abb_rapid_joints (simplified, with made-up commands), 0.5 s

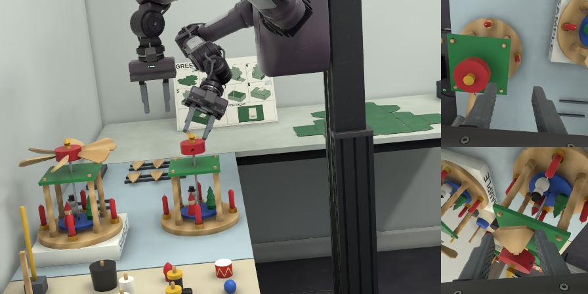R joints 67 27 -98 127 -32 -48 53, 335 129 217, 38 63 -67, -87 -1 -50, 46. L joints 135 56 -128 118 -80 21 56, 421 268 322, 0 0 -100, 100 -1 0, 40. Torso joints 783. Base. Camera 290 1902 649, -1 -96 -26, -100 3 -9
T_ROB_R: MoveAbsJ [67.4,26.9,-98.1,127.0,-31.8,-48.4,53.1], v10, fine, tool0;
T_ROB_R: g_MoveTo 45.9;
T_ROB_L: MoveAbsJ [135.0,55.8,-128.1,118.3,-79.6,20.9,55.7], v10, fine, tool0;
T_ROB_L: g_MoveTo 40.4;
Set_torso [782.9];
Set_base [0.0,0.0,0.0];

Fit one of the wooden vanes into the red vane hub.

T_ROB_R: MoveAbsJ [68.1,25.4,-98.3,126.2,-32.3,-48.5,54.4], v20, fine, tool0;
T_ROB_R: g_MoveTo 35.9;
Set_base [0.0,0.1,0.0];
